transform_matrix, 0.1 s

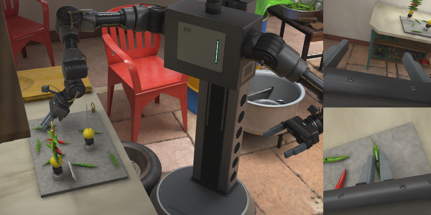R 618 -412 38, 50 -41 -77, -63 -78 0, 11. L 397 459 197, 80 -52 -30, -55 -83 -4, 110. Camera 1588 829 1040, -70 -49 -52, -58 81 2
right matrix: 0.595 -0.631 0.498 0.618 -0.484 -0.776 -0.405 -0.412 0.642 0.000 -0.767 0.038; gripper: 0.011
left matrix: 0.225 -0.552 0.803 0.397 -0.201 -0.832 -0.517 0.459 0.954 -0.045 -0.298 0.197; gripper: 0.110

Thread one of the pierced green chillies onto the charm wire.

right matrix: 0.660 -0.510 0.552 0.616 -0.391 -0.860 -0.327 -0.402 0.642 0.000 -0.767 0.060; gripper: 0.008
left matrix: 0.224 -0.552 0.803 0.396 -0.201 -0.833 -0.516 0.459 0.954 -0.045 -0.297 0.197
